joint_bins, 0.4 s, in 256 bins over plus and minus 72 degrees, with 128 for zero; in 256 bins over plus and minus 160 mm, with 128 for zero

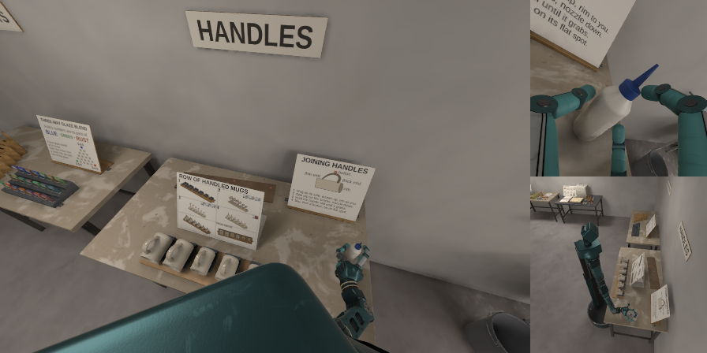R joints -8 15 35 95 -62 -40, 535 221 72, 83 53 -15, 55 -81 19, 68, tips 0 -43 153, 36 21 152, -36 21 152. Torso joints 819. Base. Head 70 48. Camera 57 74 893, 23 63 -74, 94 -34 0

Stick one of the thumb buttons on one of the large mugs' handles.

128 122 143 123 129 139 117 128 128 128 128 128 128 128 128 128 128 128 128 128 128 128
